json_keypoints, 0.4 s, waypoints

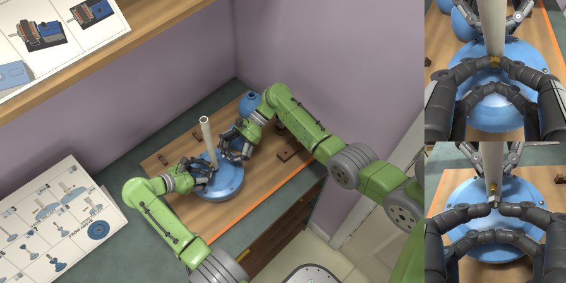R 560 -46 953, 4 86 -51, 100 -4 0, 7, tips 18 -12 130, 18 12 131, -18 6 131, -18 -6 131. L 563 33 959, 0 -83 -56, -100 4 -6, 6, tips 18 10 146, 18 -12 146, -18 -4 145, -18 5 145. Base. Camera 130 231 1786, 50 -28 -82, -63 -77 -12
{"right": {"points": [555.9, -149.4, 1014.2, 546.6, -45.4, 953.4, 573.9, -46.6, 953.3], "thumb": [18.4, -11.8, 130.5], "index": [18.4, 11.5, 130.7], "middle": [-18.4, 6.0, 130.7], "ring": [-18.4, -6.0, 130.7]}, "left": {"points": [563.0, 132.5, 1026.8, 549.9, 33.8, 958.5, 575.8, 32.7, 960.2], "thumb": [18.0, 10.2, 145.6], "index": [18.4, -11.8, 146.1], "middle": [-18.4, -4.0, 144.9], "ring": [-18.4, 5.2, 144.6]}, "base": [0.0, 0.0, 0.000]}

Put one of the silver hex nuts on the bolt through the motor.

{"right": {"points": [556.0, -136.6, 1011.7, 549.7, -32.2, 952.0, 569.7, -32.9, 952.0], "thumb": [18.4, -9.7, 129.3], "index": [18.4, 7.6, 128.7], "middle": [-18.4, 1.9, 128.6], "ring": [-18.4, -1.8, 128.6]}, "left": {"points": [562.9, 132.5, 1026.5, 552.7, 33.8, 958.4, 572.7, 32.9, 959.6], "thumb": [18.9, -18.3, 128.7], "index": [19.4, 30.2, 117.1], "middle": [-18.4, 32.9, 116.0], "ring": [-18.4, -31.0, 117.0]}, "base": [-0.2, 0.1, 0.000]}
